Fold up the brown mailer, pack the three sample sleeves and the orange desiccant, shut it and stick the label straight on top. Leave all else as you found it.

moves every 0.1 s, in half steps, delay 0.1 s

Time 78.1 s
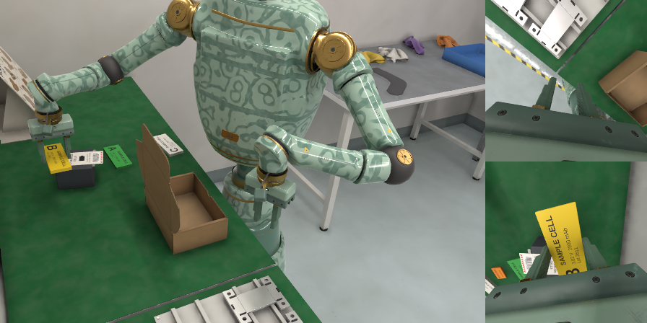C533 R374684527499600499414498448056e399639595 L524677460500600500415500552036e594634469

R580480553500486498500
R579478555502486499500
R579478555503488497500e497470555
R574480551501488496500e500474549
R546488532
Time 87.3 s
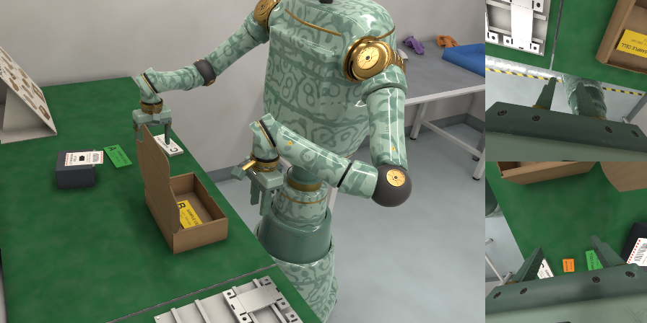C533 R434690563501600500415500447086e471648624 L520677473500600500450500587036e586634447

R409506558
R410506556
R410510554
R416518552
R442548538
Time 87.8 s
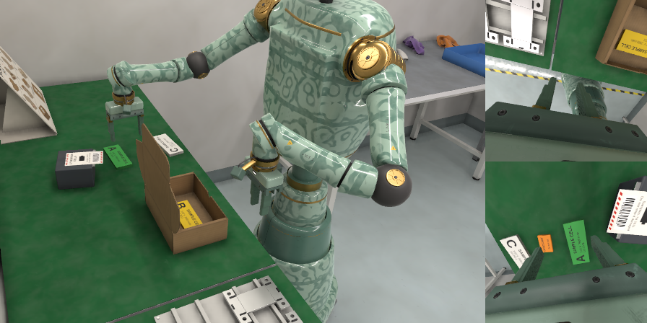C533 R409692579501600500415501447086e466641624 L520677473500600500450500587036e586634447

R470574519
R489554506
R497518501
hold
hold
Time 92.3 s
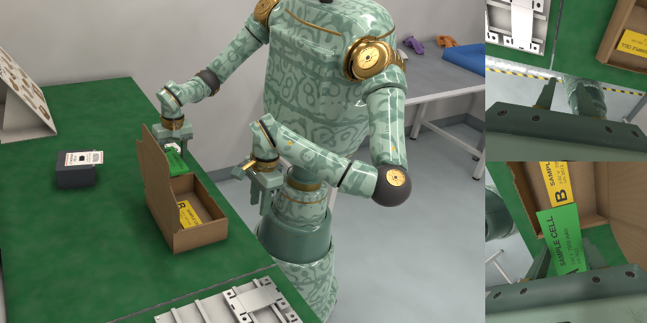C533 R457689537500600500412501453056e476651607 L520677473500600500450500587036e586634447

R545502408e524490416
R545504408e527486418
R541510411
R533536429
R524566450
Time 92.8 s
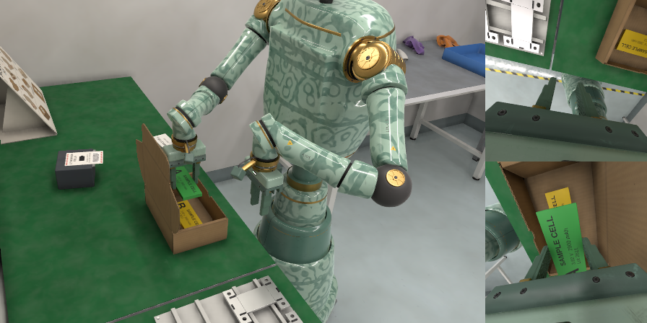C533 R468692512500600501412501453056e483647583 L520677473500600500450500587036e586634447

R512586473
R503590493
R499572502
R499546502497500501514
R499522502
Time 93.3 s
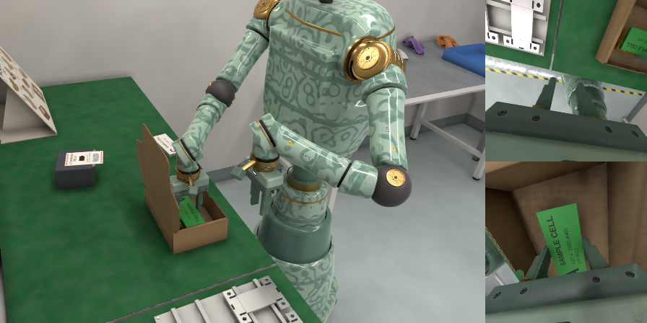C533 R470713507500600500411500453056e489646576 L520677473500600500450500587036e586634447

R499506502
R499502502500500500500
hold
hold
R502492501
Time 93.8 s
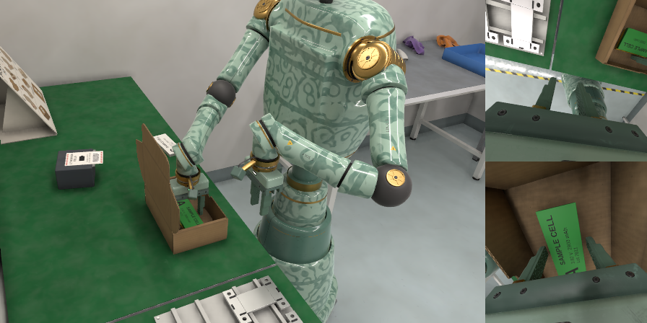C533 R470715507500600500412500453070e489646575 L520677473500600500450500587036e586634447

R502456501
R500418500
R499402502
R497408512500500500516
R485440550502498501500
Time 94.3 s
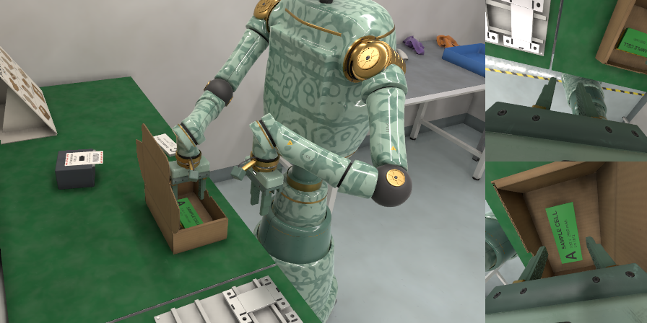C533 R470698507500600499412500453070e487646578 L520677473500600500450500587036e586634447

R471478595503496499500
R466498616501496498500e468530602
R465500618501496498500e470522607
R466500616503494499500
R468500617503494499500
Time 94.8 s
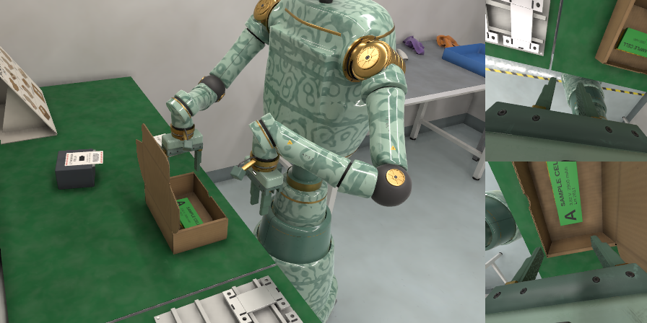C533 R463692533500600499413499450086e480653599 L520677473500600500450500587036e586634447

R467500619503496499500
R465500618503496499500e496496603
R465498618503494499500e503494602
R466498616503494499500e506486601
R466500616502496501500e510480601
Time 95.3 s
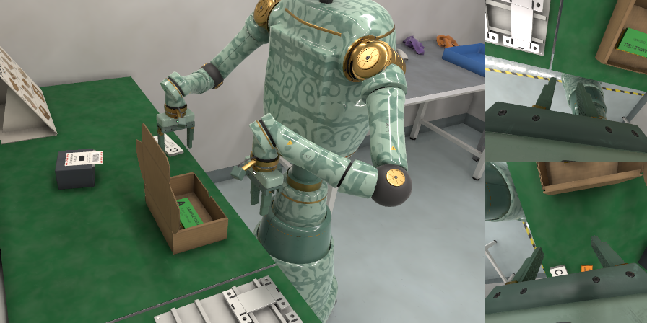C533 R454692565500600499416500446086e478653629 L520677473500600500450500587036e586634447

R468500617500496500500e516476599
R468498617501494498500e521472592
R467498614503494499500e522468584
R466502616502496501500e526466579
R470514607502496501500e532474567
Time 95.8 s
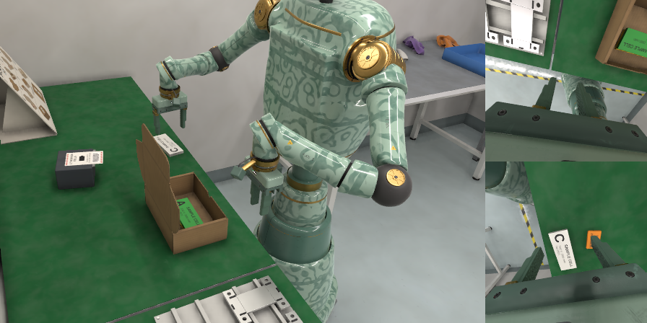C533 R444691597500600499419500442086e483646655 L520677473500600500450500587036e586634447

R480550576e536502531
R489580539e536528498
R496560514e522526490
R501520503e509510495
hold
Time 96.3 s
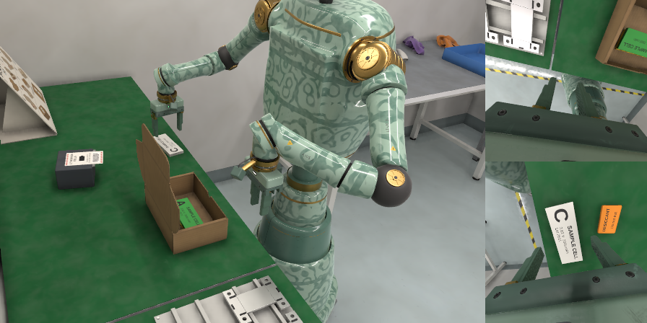C533 R440704611500600500420500440086e491647663 L520677473500600500450500587036e586634447

R501500498500500500500
hold
R500500500
R500504500
R497534501
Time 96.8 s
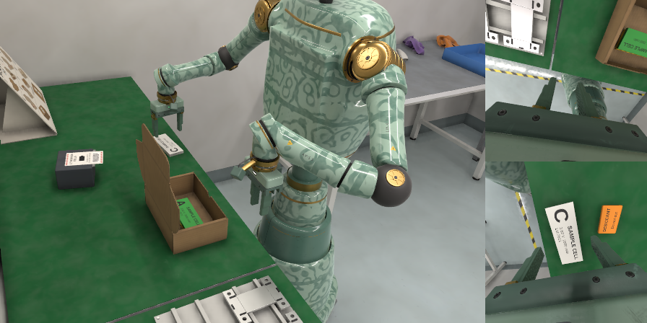C533 R440704611500600500420500440086e492647662 L520677473500600500450500587036e586634447

R496564500
R496566500
R498550499
R501526498
hold
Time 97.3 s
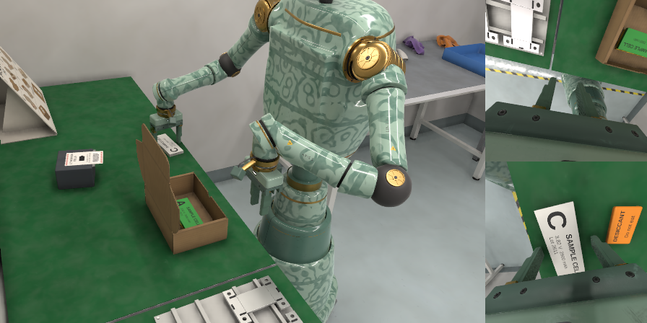C533 R439718611501600500420500440086e494652658 L520677473500600500450500587036e586634447

hold
R502500501500502500460
R502500501500502500460
R500500500500500500460
R500498500500500500490
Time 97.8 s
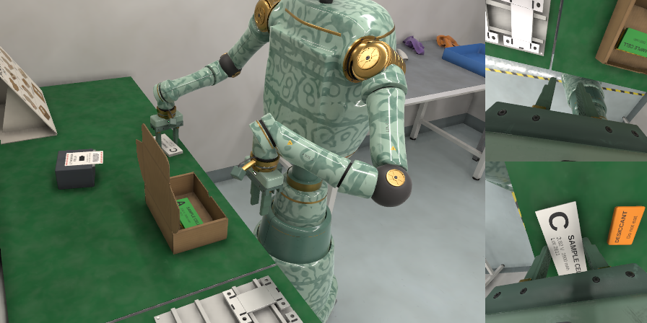C533 R440719611500600500419500441056e494652657 L520677473500600500450500587036e586634447

R500498500500500500490
R500500500500500500490
R500494500
R500470500e500494509
R499450502e495486515
R502462501e495488511
